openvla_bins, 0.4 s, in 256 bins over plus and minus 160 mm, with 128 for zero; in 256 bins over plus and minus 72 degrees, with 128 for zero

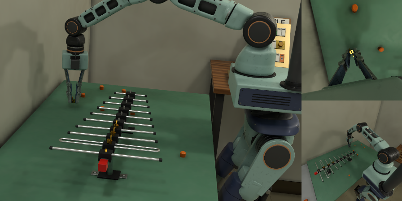R -300 -12 1836, -9 94 34, 98 3 19, 14. Base. Camera 658, 8 -94 -33

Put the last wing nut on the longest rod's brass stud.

153 119 46 133 67 107 1 128 128 128
